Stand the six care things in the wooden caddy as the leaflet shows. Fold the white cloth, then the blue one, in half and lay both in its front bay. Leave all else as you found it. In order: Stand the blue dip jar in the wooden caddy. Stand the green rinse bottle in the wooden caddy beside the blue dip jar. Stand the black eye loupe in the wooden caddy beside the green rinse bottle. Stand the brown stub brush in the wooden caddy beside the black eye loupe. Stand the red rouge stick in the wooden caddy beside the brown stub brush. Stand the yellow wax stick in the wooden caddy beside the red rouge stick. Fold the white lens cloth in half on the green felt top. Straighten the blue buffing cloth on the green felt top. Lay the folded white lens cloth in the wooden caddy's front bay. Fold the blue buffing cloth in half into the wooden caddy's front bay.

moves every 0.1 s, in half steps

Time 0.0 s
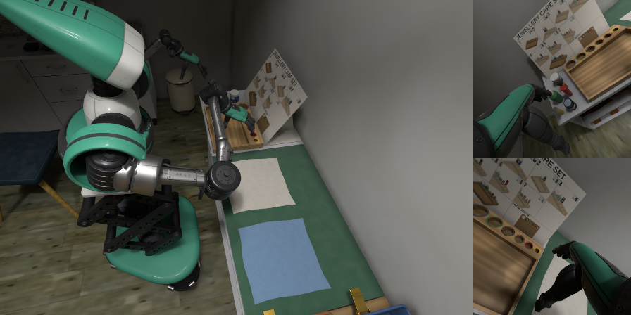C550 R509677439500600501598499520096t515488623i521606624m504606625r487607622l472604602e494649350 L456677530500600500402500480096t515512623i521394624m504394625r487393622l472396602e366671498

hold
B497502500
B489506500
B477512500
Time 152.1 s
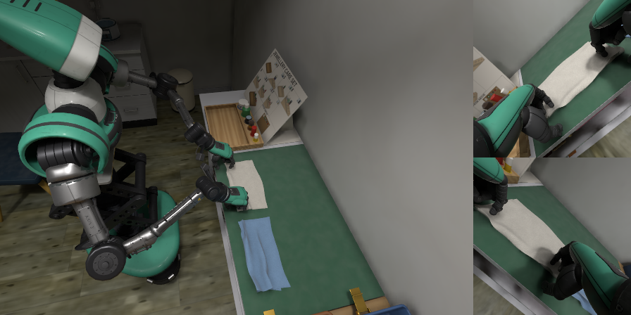C550 R508712367502600501594498534023t515520624i515574625m507543574r490541566l479539560e418678306 L497713414503600500400503493023t515480624i515426626m507457574r490459566l479461560e429664487

hold
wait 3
R499498502 L498500503
hold
hold
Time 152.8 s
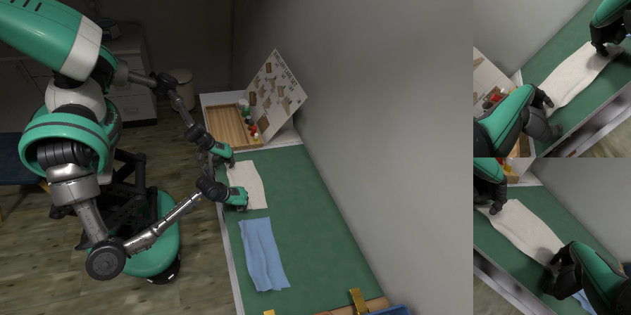C550 R508712367502600501594498534023t515520624i515574625m507543574r490541566l479539560e418678306 L497713415503600500400503493023t515480624i515426626m507457574r490459566l479461560e429664488

R499500502
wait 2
R500500500 L500500500
R500502500 L500502500
R500506500 L500504500
R500506500 L500506500
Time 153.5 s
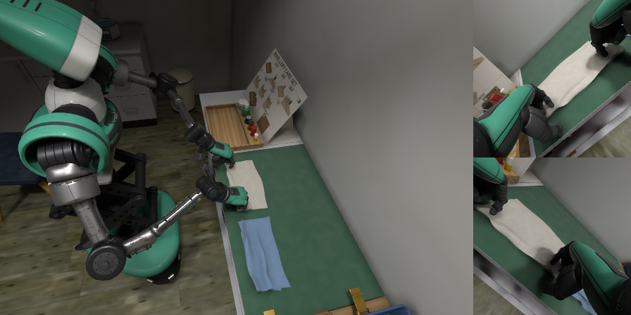C550 R508713368502600501594498534024t515520624i515574625m507543574r490541566l479539560e418678306 L497713415503600500400503493023t515480624i515426626m507457574r490459566l479461560e429664488

R500508500 L500506500
L500508500
R500506500
hold
L500506500
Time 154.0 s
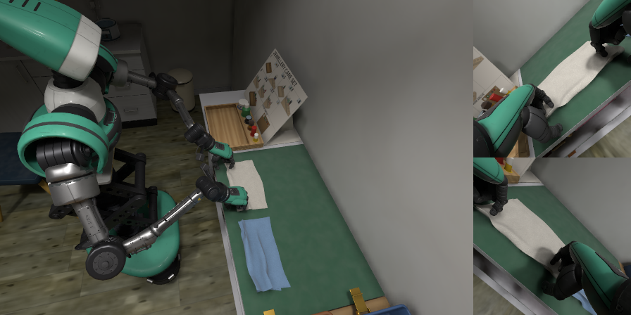C550 R508713368502600501594498534023t515520624i515574625m507543574r490541566l479539560e418678306 L497714414503600500400503493023t515480624i515426626m507457574r490459566l479461560e429664487

Li500501500
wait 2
R503506500i500499500 L504506501
R507506500 L510504503500500503500
R510504503499500502500t500501500 L515504503t501499501
R513504502 L519504504
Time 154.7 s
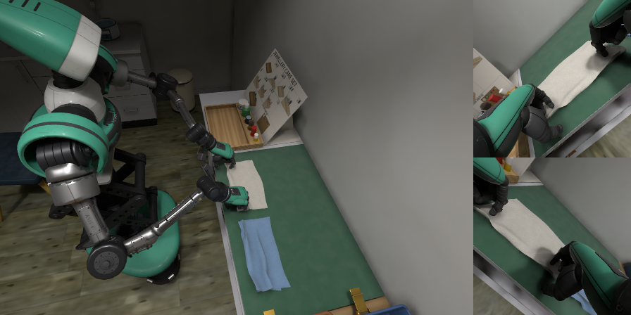C550 R509713368501600501594499534025t515518625i515573625m507543574r490541566l479539560e419678307 L498714415502600500400502493023t515481624i515429625m507457574r490459566l479461560e429664487

R513504502i500501500 L518504506i500498500
R513504502t500503500 L518504506
R513504502 L518504506t500494500
R513504502t500504500 L521504505t500493499i500498500
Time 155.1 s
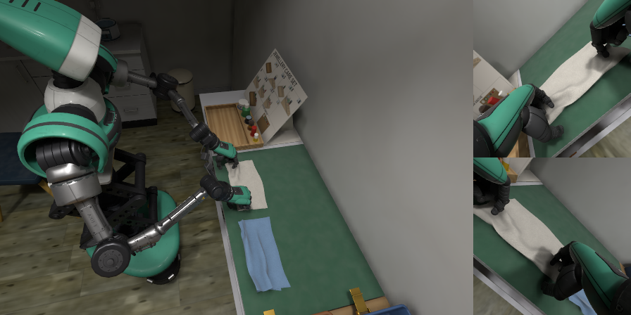C550 R511713368501600500594499534024t515519625i515573625m507543574r490541566l479539560e421678308 L501714415501600500400501493026t516483625i515427625m507457574r490459566l479461560e430664486

R510504503i499502500 L517504504
L509504504t500493498i500499500
hold
Rt500505499 Lt499497499
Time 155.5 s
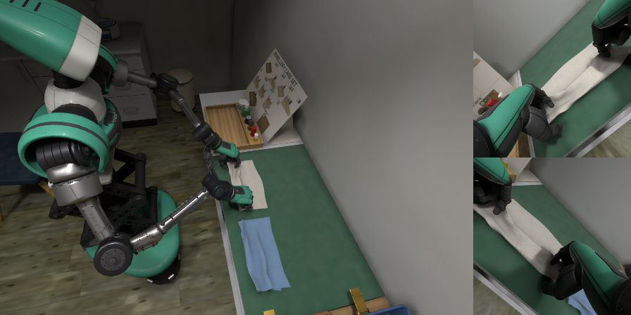C550 R512713369501600500594499534025t515519625i515574625m507543574r490541566l479539560e422678309 L503714416501600500400501493019t516476624i515427625m507457574r490459566l479461560e430663486

L502502501t499502500
R503504500t499506499i500498500 Lt499500501i499501501
R504504501t500509500i501492500 L504502501t500494501i500507501
R506504502t500511500i501489500 L507502500t500491500i500511500
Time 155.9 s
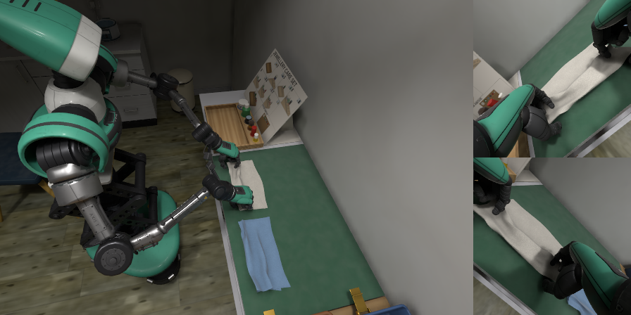C550 R513713369501600500594499534017t515525624i515570625m507543574r490541566l479539560e422678309 L504714416502600500400502493015t515474624i515430626m507457574r490459566l479461560e431663485

R508504503t500501500i500496500 L509502501t501492498i501509498
R508504503t501510498i501491498m500500499r500500499l500500499 L507504500t500499500i500505499
R508504503t502523493i503479493m500500497r500500497l501500497 L508504499500500500500t500499500i500505499
R508504503501500498500t504536486i505469486 L508502499t501487496i502516495m500500498r500500498l500500498
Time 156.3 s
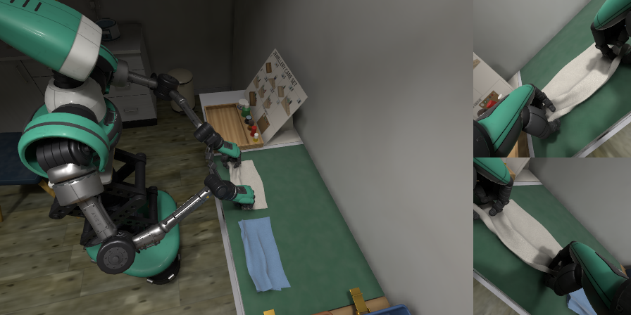C550 R514713369501600500594499534000t516539622i517555622m507543572r490541564l479539558e424679310 L505714416502600500400502493007t515470624i516439625m507457574r490459566l479461559e431663485

R508502503m500500497r500500497 L508502499t503473490i505526489m500500497r500500497
R508500503t503523489i504479489m500500497r500500497l501500497 L510502500t504469486i506528486m500500497l501500497
R507500505t502522490i503479490m500500497 L508500499t503477490i504520490m500500497r500500497l501499497
R507502505t502521491i503480491m500500497r500500497 L507500500t503480492i504518492m500500497r500500497
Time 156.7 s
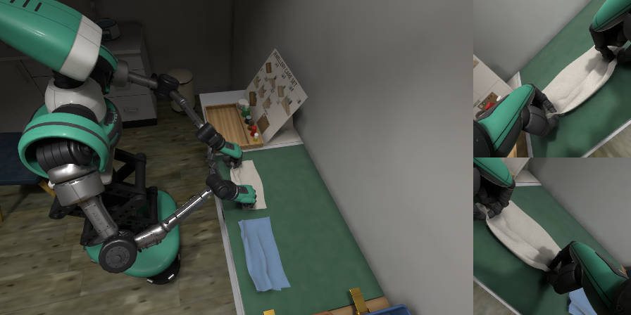C550 R516713370501600501594498534000t516540622i517555623m507544568r490540561l479539555e424679311 L507714416502600500400502493000t515461622i517447622m507457570r490460562l479460556e431663484

Rt502518492i503482492m500500497r500501497l500500498 Lt503483494i503515494m500500497l501499498
Rt501514495i502486495m500500497l500500498 Lt502487496i502512496m500500497r500500497l500500498
Rt501509497i502491497m500500497r500501497l500501498 Lt501491498i501508498m500500497l500500498
Rt500505499i500495499m500500497 Lt499494499i497505499m500500497r500499497l500500498
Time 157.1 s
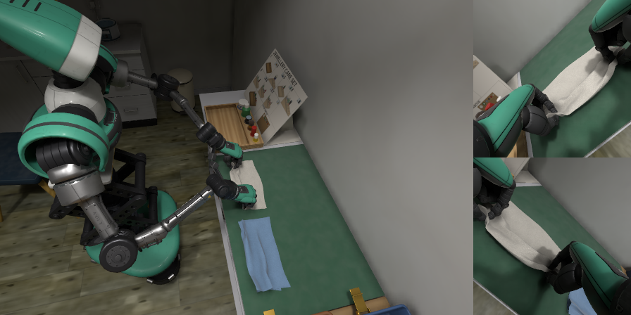C550 R516713370502600501594498534000t516539622i517554623m507544565r490541558l479540552e425679312 L507714416502600500400502493000t515462623i517447624m507456566r490460559l479460553e432663483

Rt500504500i500498500m500501498r500501498l500501499 Lt500496499i499503499m500500497r500499497l500499498
Rt500502500i500500501l500501499 Lt501497500i500502500m500499498r500499498
Ri500499500m500501501r499501501l500501500 Lm500499500r500499500l500499500
Rt500507498i501494498 Lt501492498i501506498
Rt500510497i501492497r499501500 Lt502489496i502509496r500499500
Rm500500499 Lm500500499r500499499l500500499
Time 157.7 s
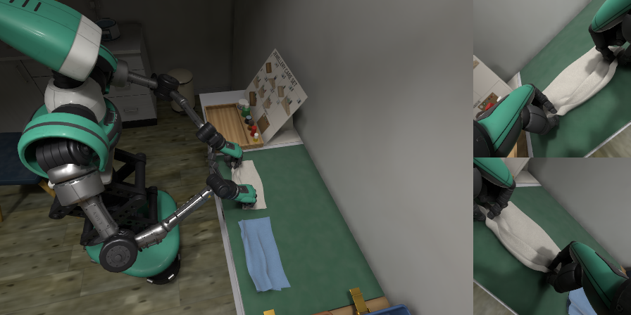C550 R516713370502600501594498534000t516539623i516554624m507545564r489543557l478541552e425679312 L507714416502600500400502493000t515462624i517447624m507455565r490458557l478459552e432663483

Rl500501499 Li501510497
R503504500r500500499 Lr500499499
Ll500499499
Lt502488496m500499499
R500504500 Lr499500499
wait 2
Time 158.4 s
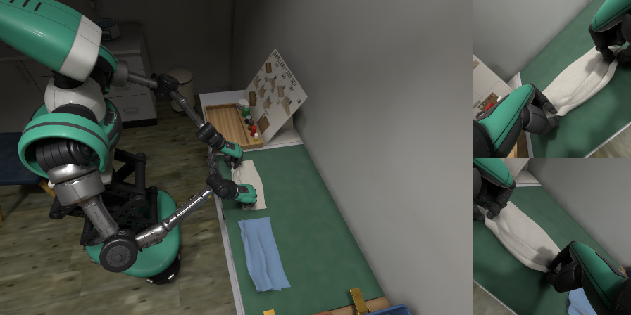C550 R516713370502600501594498534000t516539623i516554624m507545563r490543556l478542551e425679312 L507714416502600500400502493000t515463624i517448624m507455563r489457556l478458551e432663483

R500502500 L501502498
R500500500 L501500498
R500496503 L501496498
R500490503 L501490498
R500482503 L500480497t502487496
R499474502 L500470497
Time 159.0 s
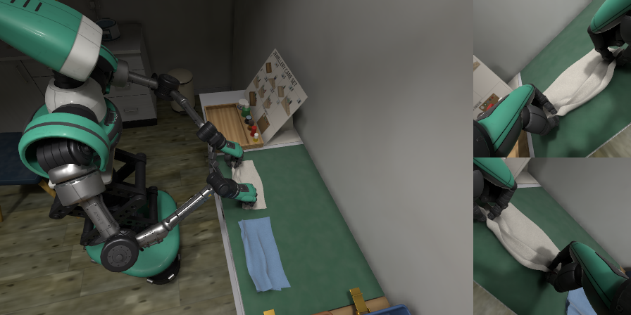C550 R516711371501600501594499534000t516539623i516555624m507545563r490543556l478542551e425679312 L507712415502600500400502493000t515463624i517448625m507455563r489457556l478458551e432662483

R499464502 L500462497
R499458502 L500456500i502510496
R500456500 L500454500
R500462500 L499458502
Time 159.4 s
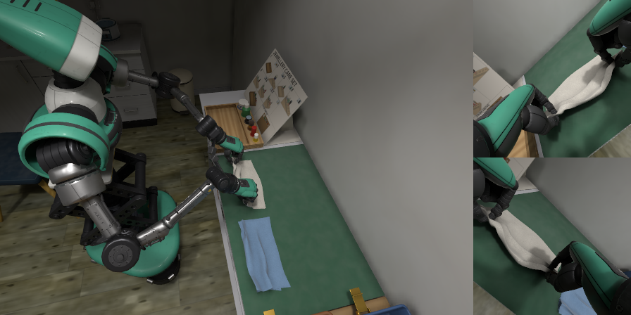C550 R516704371502600501594498534000t516539623i516555624m507545563r490543556l478542551e427677311 L507704415502600500400502493000t515463624i517448625m507455563r489457556l478458551e433660484

R500474500 L498474499
L500490500
Lt501487496
hold
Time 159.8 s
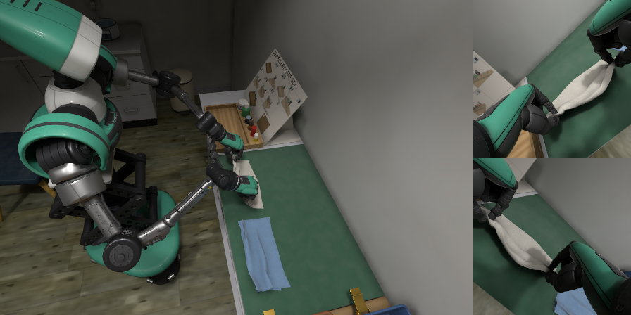C550 R516700371502600501594498534000t516539623i516555624m507545563r490543556l478542551e428677311 L507701415502600500400502493000t515463624i517448625m507455563r489457556l478458551e434659484

hold
hold
hold
hold
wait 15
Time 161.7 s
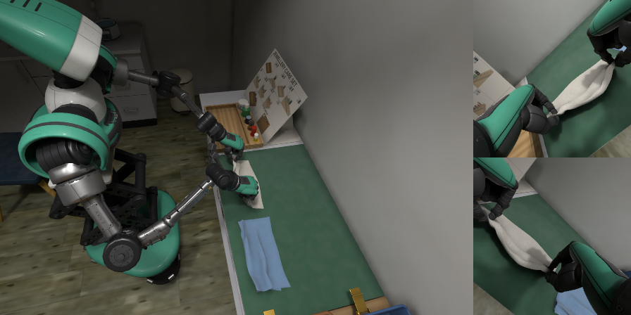C550 R516700371501600501594498534000t516539623i516555624m507545563r490543556l478542551e428677311 L508701415502600500400502493000t515463624i517448625m507455563r489457556l478458551e434659484

hold
hold
hold
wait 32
R502478501 L500478503
